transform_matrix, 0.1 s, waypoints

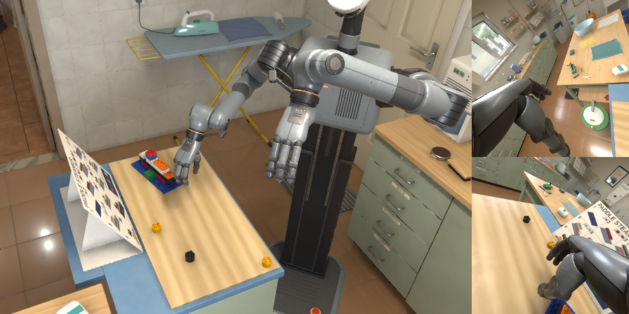R 302 -420 133, -3 1 -100, 98 -18 -3, 51, tips 17 13 124, 27 80 125, 6 80 125, -13 40 66. L 592 -44 538, 0 0 -100, -100 0 0, 96, tips 17 13 122, 29 -106 123, 6 -107 125, -18 -107 121. Camera 1415 114 1191, -75 -25 -62, -35 93 5
right matrix: 0.185 0.982 -0.029 0.302 0.983 -0.184 0.011 -0.420 0.005 -0.030 -1.000 0.133; gripper: 0.051; thumb: 0.017 0.013 0.124; index: 0.027 0.080 0.125; middle: 0.006 0.080 0.125; ring: -0.013 0.040 0.066
left matrix: 0.000 -1.000 0.000 0.592 -1.000 0.000 0.000 -0.044 0.000 0.000 -1.000 0.538; gripper: 0.096; thumb: 0.017 0.013 0.122; index: 0.029 -0.106 0.123; middle: 0.006 -0.107 0.125; ring: -0.018 -0.107 0.121

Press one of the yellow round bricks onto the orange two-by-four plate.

right matrix: 0.041 0.999 -0.018 0.335 0.999 -0.041 0.007 -0.353 0.007 -0.019 -1.000 0.134; gripper: 0.053; thumb: 0.016 0.012 0.124; index: 0.026 0.081 0.125; middle: 0.006 0.081 0.125; ring: -0.013 0.040 0.067
